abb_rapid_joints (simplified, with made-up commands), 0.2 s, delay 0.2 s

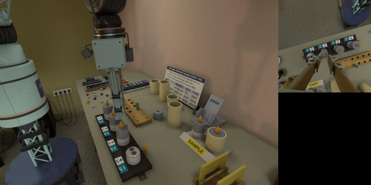R joints 58 45 99 0 35 -34, 455 -688 153, 0 -1 -100, 41 91 0, 30. Torso joints 154. Base. Camera 324 -1138 430, 38 82 -42, 89 -44 -6
MoveAbsJ [58.3,45.4,98.8,0.0,35.3,-34.1], v10, fine, tool0;
g_MoveTo 30.3;
Set_torso [154.2];
Set_base [0.0,0.0,0.0];

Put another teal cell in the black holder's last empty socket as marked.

MoveAbsJ [53.3,43.7,101.0,0.3,35.4,-36.8], v300, fine, tool0;
g_MoveTo 30.2;
Set_base [-0.1,0.0,0.0];
